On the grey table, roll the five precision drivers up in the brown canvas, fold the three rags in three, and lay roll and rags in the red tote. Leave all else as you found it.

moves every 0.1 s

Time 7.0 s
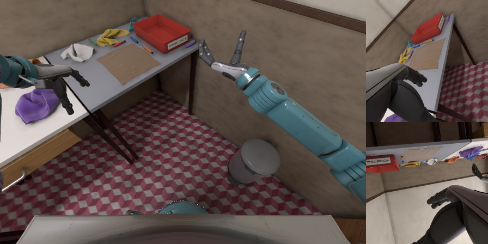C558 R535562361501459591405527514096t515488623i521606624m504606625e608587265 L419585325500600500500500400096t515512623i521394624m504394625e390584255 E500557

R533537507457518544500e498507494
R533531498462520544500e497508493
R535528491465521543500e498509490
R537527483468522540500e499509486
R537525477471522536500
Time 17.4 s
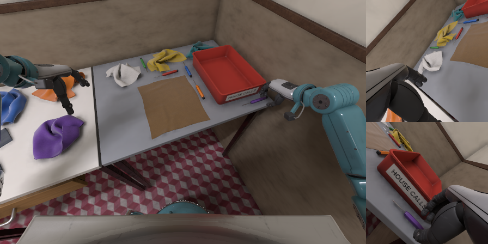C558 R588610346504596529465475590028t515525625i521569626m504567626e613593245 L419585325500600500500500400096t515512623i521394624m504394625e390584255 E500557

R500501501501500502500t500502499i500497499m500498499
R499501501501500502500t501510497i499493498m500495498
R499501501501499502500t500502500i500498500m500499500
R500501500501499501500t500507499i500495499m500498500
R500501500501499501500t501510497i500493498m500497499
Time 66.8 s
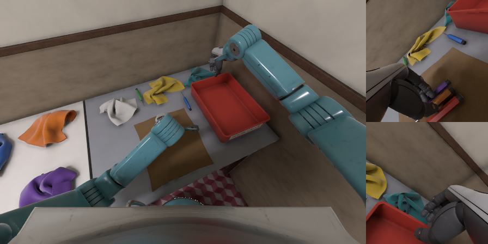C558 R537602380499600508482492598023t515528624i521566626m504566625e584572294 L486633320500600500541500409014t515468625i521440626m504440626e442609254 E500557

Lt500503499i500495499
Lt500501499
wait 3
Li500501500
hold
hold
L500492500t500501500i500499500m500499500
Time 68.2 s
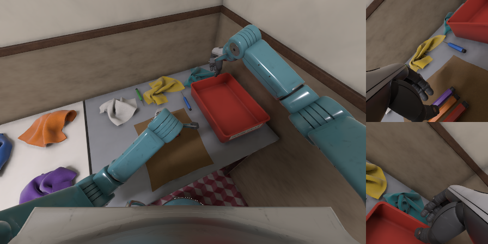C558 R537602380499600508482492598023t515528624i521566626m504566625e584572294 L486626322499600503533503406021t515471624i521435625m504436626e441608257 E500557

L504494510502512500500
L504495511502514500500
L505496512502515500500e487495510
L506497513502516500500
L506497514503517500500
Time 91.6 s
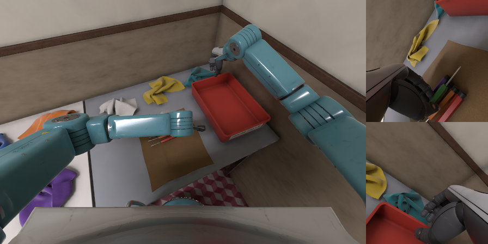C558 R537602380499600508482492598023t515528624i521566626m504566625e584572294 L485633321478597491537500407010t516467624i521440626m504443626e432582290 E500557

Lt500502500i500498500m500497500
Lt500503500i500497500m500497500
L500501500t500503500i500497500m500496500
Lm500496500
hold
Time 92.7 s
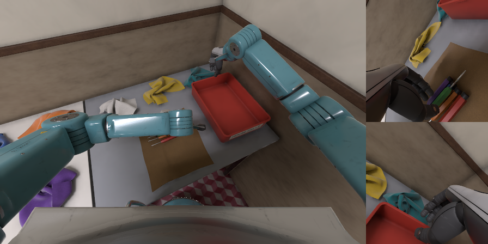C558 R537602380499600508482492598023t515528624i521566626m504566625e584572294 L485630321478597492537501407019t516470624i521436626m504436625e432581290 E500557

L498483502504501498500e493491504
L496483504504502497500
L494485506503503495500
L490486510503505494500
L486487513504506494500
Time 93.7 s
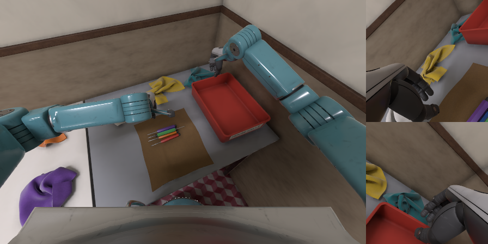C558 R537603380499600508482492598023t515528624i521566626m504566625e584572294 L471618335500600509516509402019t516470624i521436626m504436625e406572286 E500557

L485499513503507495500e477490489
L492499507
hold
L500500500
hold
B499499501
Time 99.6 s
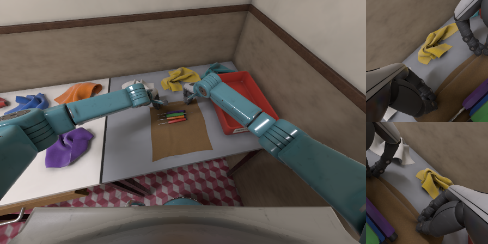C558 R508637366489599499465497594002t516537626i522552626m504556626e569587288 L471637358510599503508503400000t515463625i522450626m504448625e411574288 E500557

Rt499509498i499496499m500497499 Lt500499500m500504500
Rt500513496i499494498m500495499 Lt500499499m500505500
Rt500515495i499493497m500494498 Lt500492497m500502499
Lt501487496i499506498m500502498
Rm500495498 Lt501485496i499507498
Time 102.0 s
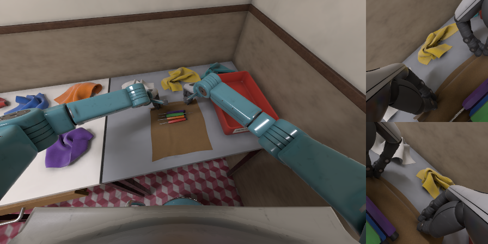C558 R508637365489599499465497594000t515539625i522553626m504552624e569587288 L471637358510599503508503400000t515461625i522450625m504451625e411574287 E500557

R501494499503500501500t502522491i498485494m501495498 L499494498503500500500t502475491i497515494
R501488498505500502500t502522491 L500488497505500500500t502475490
R501485496506500502500 L501486496506500501500i494510495m500506496
R501486494507500502500e515504494 L501486494507500501500m500507496
R501488492507500503500 L501487493508499501500
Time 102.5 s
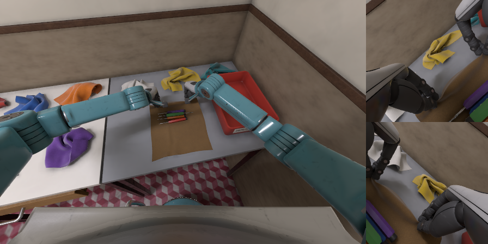C558 R508631364486599508465488593000t515540625i520552626m505551624e574589285 L471631356509599513507512401000t516459625i527452625m504451625e408574285 E500557

R502488490508500503500 L502488491508500500500
R503489489508500503500 L503489488508500500500
R503491487508500503500 L503491487509500501500e494502494
R503493486507500503500 L503493486509500501500
R503496486507500503500 L503496485508500501500
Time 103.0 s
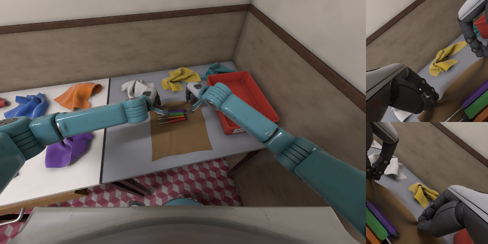C558 R510626358481596522467473590000t515540625i520552626m505551624e582594278 L473626351508596528507528404000t516459625i527452625m503451625e405576282 E500557

R503498485508500503500 L503499484508500501500
R504499484508500503500 L504499484508500500500
R504500484508500503500 L504500484508500500500
R503501484507500502500 L503500484507500501500
R503501485506500502500 L503501485507500501500
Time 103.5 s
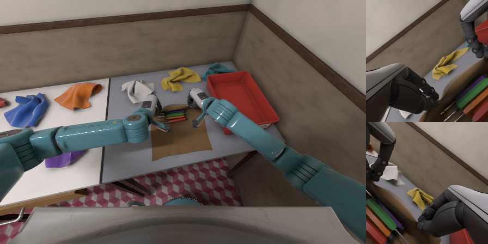C558 R511625350476591535468459585000t515540625i520552626m505551624e587600267 L475625343507591542507541409000t516459625i527452625m503451625e403581277 E500557

R503500488505500502500 L503501488506500500500
R502500491504500501500 L502500491504500500500e500503498
R501500495 L501500495
hold
hold
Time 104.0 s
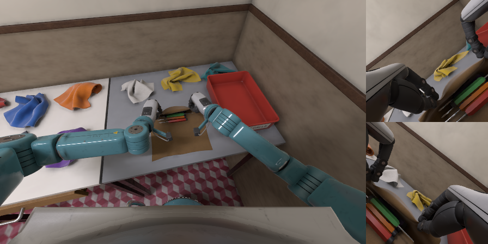C558 R512624346474588540469453583000t515540625i520552626m505551624e589602261 L475625339507588547507547412000t516459625i527452625m503451625e403583275 E500557

hold
hold
hold
L500500501
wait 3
R501501497502500501500t503521492 L500501497502500500500t501478491i493512495m501506497
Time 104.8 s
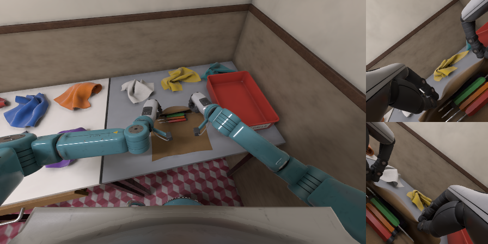C558 R512624347474588540469453583000t515540625i520552626m505551624e589602261 L475625339507588547507547412000t516459625i527452625m503451625e403583275 E500557

R501501493503500502500t502520492i500487494m500497498 L501501494503500500500t501480492i493511495
R502502490504500502500t502519493i500487495m500497499 L502502490504500501500t501481493i493510496m501505498
R503502489505500501500t502518493i499488495 L502503488505500501500t501482493
R504504487505500501500t502517494 L502504487505500500500
R504505486505500502500i498489496m500498499 L502504486505500500500t503483494
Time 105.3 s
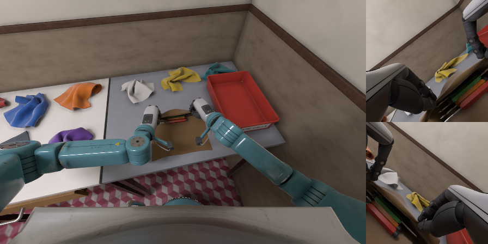C558 R513625342472584546471447579000t514540625i522552626m504551624e590605253 L476626334506584554506553416000t513459625i522450625m503451625e404586272 E500557

R504506486504500502500 L503505486505500500500
R503506487504500501500 L503506486504500501500t503483494
R503507487504500501500 L502507487504500501500m501505497e503506496
R503508488503500501500t502516494m500497499 L502508488503500500500
R502509489502500501500 L502509489503500500500
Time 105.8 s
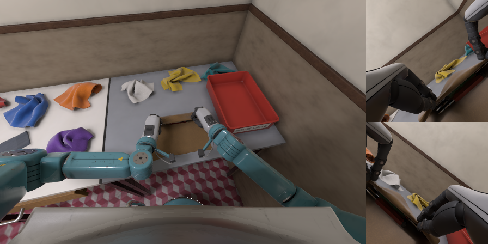C558 R515629334470580552472440575000t515540625i523552626m504551624e590607242 L478629327506580560506560420000t513459625i521450625m504450626e405590269 E500557

R502508490502500501500 L502509490
R502507492 L501508492501500500500
R501506495 L501505495501500500500
R501503498 L501503497
hold
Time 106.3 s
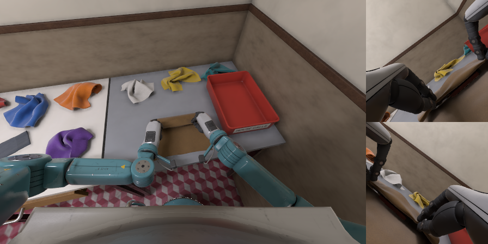C558 R516632331469579553472439574000t515540625i523552626m504551624e589609236 L479632324506578562506562421000t513459625i521450625m504450626e406592267 E500557

hold
R500500500
hold
R500501499499500500500 L500501500498500500500
R500502499498500499500 L500502499497500500500
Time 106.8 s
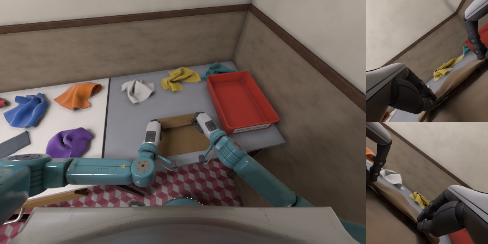C558 R516632331469579553472439574000t515540625i523552626m504551624e589608236 L479632324506579561506561421000t513459625i521450625m504450626e406592267 E500557

R501503499496500498500 L500502499496500500500
R501503499495500498500e508495511 L500503498495500500500
R500503498494500498500 L501503498494500499500
R500503498494500498500 L501503498494500499500
R501503498495500498500 L500503499495500500500
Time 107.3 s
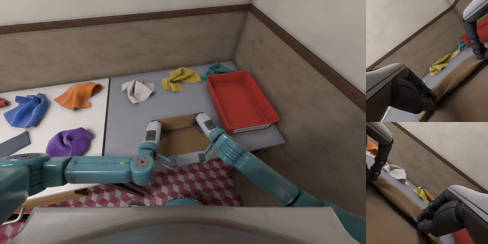C558 R516634330472585545470448580000t515540625i523552626m504551624e592607241 L479634322507585553507552415000t513459625i521450625m504450626e406592267 E500557

R501503499496500499500 L500503499496500500500
hold
R500500500
L499500500
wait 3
Rt501514495i497491496m500499499 Lt503486495i499509497m501504498
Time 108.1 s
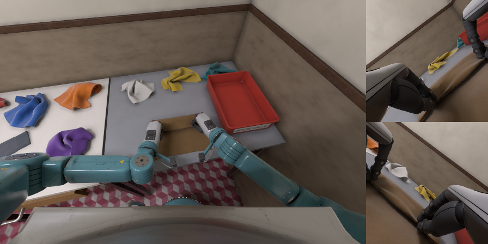C558 R516635330473586543470450581000t515540625i523552626m504551624e593606242 L479635322507586550507550414000t513459625i521450625m504450626e406591267 E500557

Rt501504497i498500498m500505500 Lt502496498i500498500m501497499
Rt501493500i499509500m500511501 Lt502507499i500489500m500489499
Rt501489500i500511500m500512501 Lt501511499i499486500m500488499
Rt501487501i500511500m500510501 Lt502512499i499489498m500488500
Rt500493500i500506499m500504500 Lt500508500i500491499m500494500
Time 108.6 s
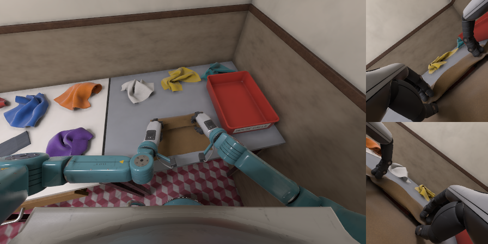C558 R516635330473586543470450581019t515530625i521564626m504564625e593606242 L479635322507586550507550414017t515469624i521438625m504436625e406591267 E500557

Lt500503500i500496500
Li500498501m500500501
hold
Ri500500501
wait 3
R500494499t500499500i500501500m500501500 L500493500
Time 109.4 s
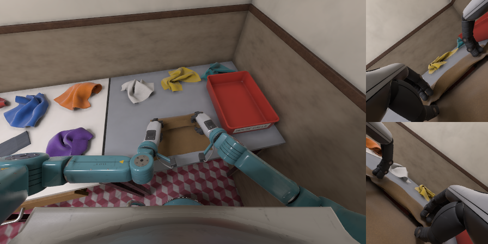C558 R516634330473586543470450581020t515529624i521565626m504564625e593606242 L479635322507586550507550414021t515471624i521435625m504435626e406591267 E500557

R499487499499500499500t500497500i500502500m500503500 L499487499500501500500t500501501m500499500e496494504
R498482499498500499500 L498482498500502500500e493491505
R498480499497500499500i500502500 L497481498500503500500
R497483500496500499500t500497500i500504500m500503500 L496484499500504500500
R496488500496500498500t500498500i500503500m500502500 L494488500500505500500
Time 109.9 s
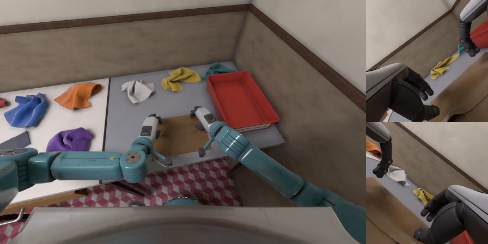C558 R515626329474589539469455584028t515525624i521568626m504568625e594605247 L477626321509586550502550413022t515472625i521435625m504435626e401587269 E500557

R494490501495500498500t500495500i500505500m500505500 L493492500499506500500
R493491502494501497500t500498500i500502500m500502500 L491493500499507501500
R492492503492501497500t500494500i500505500m500506500 L489494500499508501500
R491493503492501496500t500498500i500501500m500502500 L487495500499509501500
R490494503491502496500t500493500i500506500m500506500 L486495500499509501500
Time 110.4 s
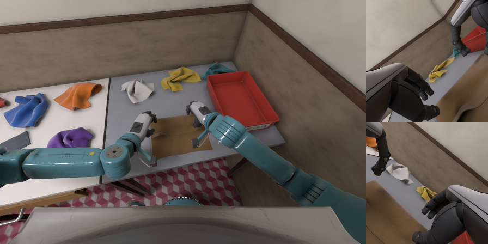C558 R511622330480594527468467589038t515520624i521573626m504574625e589604256 L472622321515587547489549413022t515472625i521435625m504435626e392579266 E500557

R489494503490502496500t500498500i500502500m500501500 L485495500499510501500
R488494504490502495500t500493500i500507500m500506500 L483496501499512501500
R487495506489503495500t500499500i500501500m500501500e477493526 L481497502498513501500
R485496507488503495500t500494500i500506500m500507500 L479498503498513502500
R485497507488503494500t500499500i500501500m500502500 L478498503498514502500
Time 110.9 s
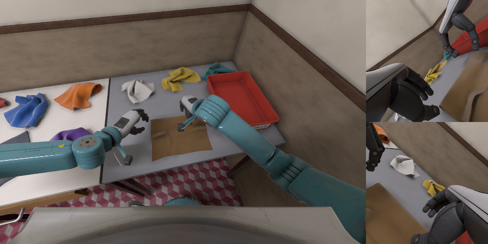C558 R505620332490599508471489595051t515514624i522580626m504580625e577601268 L463621322522589540468546417022t515472625i521435625m504435626e380566260 E500557

R485498506488503494500t500493500i500507500m500507500 L479498503498514502500
R486498506488503494500t500498500i500501500m500501500 L480498503498513501500
R488498506490502495500t500494500i500506500m500506500 L483500502498510501500
R491499505493502497500 L487500502499508501500
R495500503 L494500501499505501500
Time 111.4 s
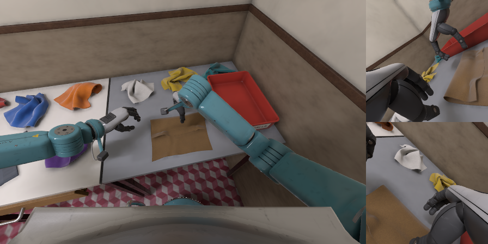C558 R499619334498600492475508596062t515509624i522585626m504586625e564596278 L454620323527590534453543423022t515472625i521435625m504435626e374557253 E500557

R498500501499500500500m500501500
hold
hold
R499503500502501499500t501499500
R497507500503502499500t500498500i500501499m500501500
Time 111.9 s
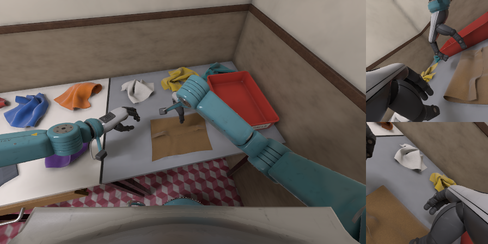C558 R498620334499600492476507597065t515507624i522587626m504587625e563596278 L454620323527591533451542424022t515472625i521435625m504435626e374556253 E500557

R495510501504502500500
R495513502505502500500t500498500i500502500m500502500
R496516501505502499500
R496517501505502499500
R497518500
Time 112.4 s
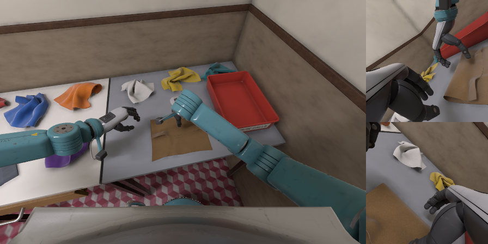C558 R496627335500600500479500598069t515505624i522589626m504589625e562599275 L454620323527591533451542424022t515472625i521435625m504435626e374556253 E500557

R499518500501501500500
R500517500
R500516500
R500513500
R500509500
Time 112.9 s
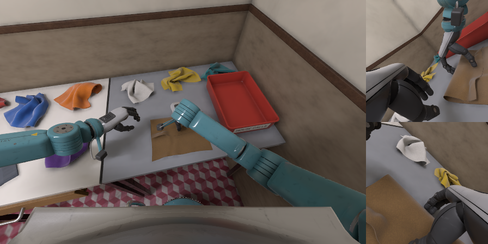C558 R496635335500600500480500598069t515505624i522589626m504589625e562600272 L454620323527591533451542424022t515472625i521435625m504435626e374556253 E500557

hold
R500501500
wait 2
Rt500505500i499496500m500495500
hold
Rt500505500m500495500
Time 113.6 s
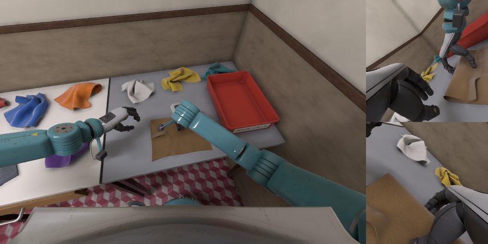C558 R496636335500600501480499598061t515509624i521586626m504585625e562601272 L454620323527591533451542424022t515472625i521435625m504435626e374556253 E500557

Rt500505500i500496500m500495500
Rt500504500m500495500
Rt500504500i500496500m500495500
Rt500504500i500496500m500495500
Rt500504500i500496500m500495500
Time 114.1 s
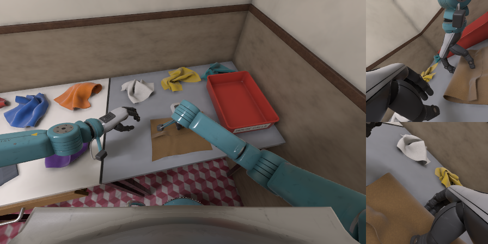C558 R496636335500600501480499598051t515514624i521580626m504578626e562601272 L454620323527591533451542424022t515472625i521435625m504435626e374556253 E500557

Rt500504500i500495500m500495500
Rt500504500i500495500m500495500
Rt500504500i500494500m500494500
Rt500504500i500494500m500494500
Rt500505500i500494500m500494500
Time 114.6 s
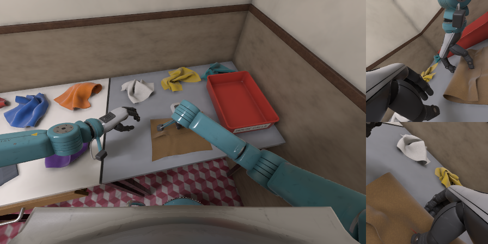C558 R496636335500600501480499598042t515516625i521574626m504573626e562601272 L454620323527591533451542424022t515472625i521435625m504435626e374556253 E500557

Ri500493500m500493500
Rt500501499i500493499m500493499
Ri500492499m500492499
Rt500501500i500492500m500492499
Rt500502500i500494500m500493499
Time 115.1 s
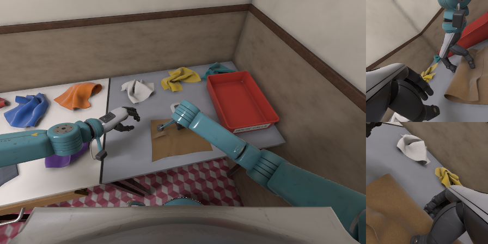C558 R496636335500600501480499598039t515512624i521567626m504566626e562601272 L454620323527591533451542424022t515472625i521435625m504435626e374556253 E500557

Rt500503500i500493499m500493499
Rt500503500i500491499m501492499
Rm501495499
Ri500492499m500498499
Rt500508499i500495498m500496498
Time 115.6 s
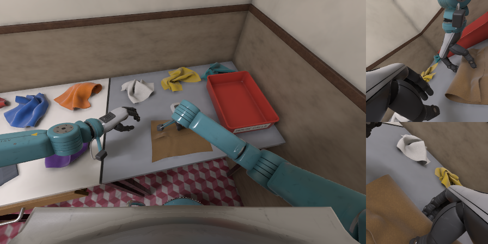C558 R496636335500600501480499598039t515509625i521562627m504562626e562601272 L454620323527591533451542424022t515472625i521435625m504435626e374556253 E500557

Rt501513499i500493497m500495498
Rt501516499i499491497m500494498
Rt501516499
hold
hold
Rt501516499
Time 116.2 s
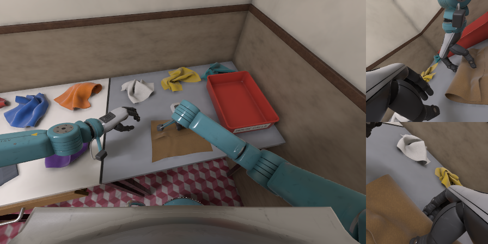C558 R496636335500600501480499598037t515510624i521562626m504562626e562601272 L454620323527591533451542424022t515472625i521435625m504435626e374556253 E500557

hold
hold
hold
hold
Rm501494498
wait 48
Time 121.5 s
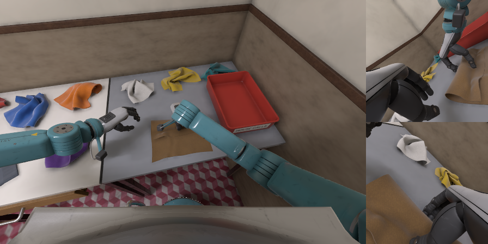C558 R496636335500600501480499598037t515510625i521562626m504562626e562601272 L454620323527591533451542424022t515472625i521435625m504435626e374556253 E500557

hold
hold
hold
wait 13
Rt501520498i500488496m500492497
Rt501521498
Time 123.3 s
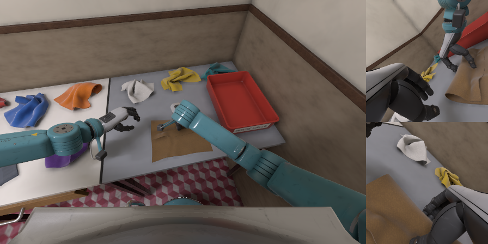C558 R496636335500600501480499598037t515510625i521562626m504562626e562601272 L454620323527591533451542424022t515472625i521435625m504435626e374556253 E500557

hold
Ri499488496
R500499500503500501500
R500497500505500501500
R500495500507500502500
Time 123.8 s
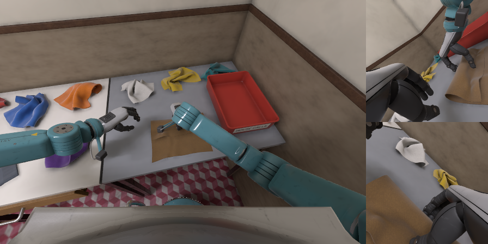C558 R496636335499600504480496598037t515510625i521562626m504562626e563601271 L454620323527591533451542424022t515472625i521435625m504435626e374556253 E500557

R500493500509500502500
R500492500511500502500e510503495
R500491499512500502500
R501492499512500502500
R500492498512500503500t501522497
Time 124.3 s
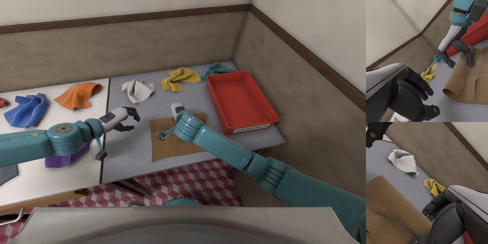C558 R496631336495596526481474595037t515510625i521562626m504561626e567603267 L454620323527591533451542424022t515472625i521435625m504435626e374556253 E500557

R500491498513500503500
R500491498513500502500
R501491498512500502500i499487496
R501492497512500502500m500492497
R500492497513500503500
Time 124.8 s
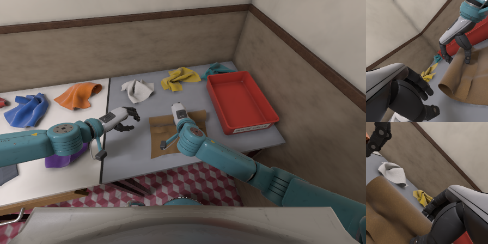C558 R496626335491588547482452586037t515510625i521562626m504561626e571606262 L454620323527591533451542424022t515472625i521435625m504435626e374556253 E500557

R500493497513500503500
R501494497512500502500
R501495496512500502500
R501495496511500502500e506502493
R501496495510500502500m501492497
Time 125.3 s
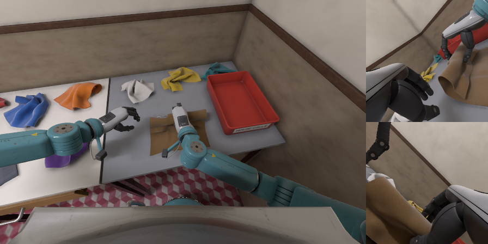C558 R496623334487576563485435575036t515510624i521561626m504561626e574608256 L454620323527591533451542424022t515472625i521435625m504435626e374556253 E500557

R501497496508500502500
R501498497506500501500
hold
R500500500501500500500
hold
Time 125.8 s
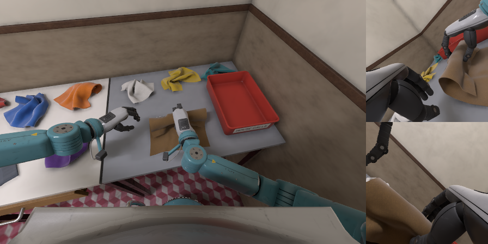C558 R496622333486570570486428568035t515510624i521561626m504560626e575608254 L454620323527591533451542424022t515472625i521435625m504435626e374556253 E500557

hold
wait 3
R500498498502500500500
R501496496503500501500
R501495494504500501500
R501494493506500501500
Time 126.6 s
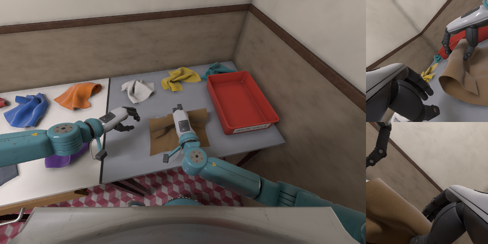C558 R497620332485566574487425565035t515510624i521561626m504560626e576609253 L454620323527591533451542424022t515472625i521435625m504435626e374556253 E500557

R502494492507500501500
R502494491507500502500
R503495490508500502500
R503496490509500501500
R502497490508500501500
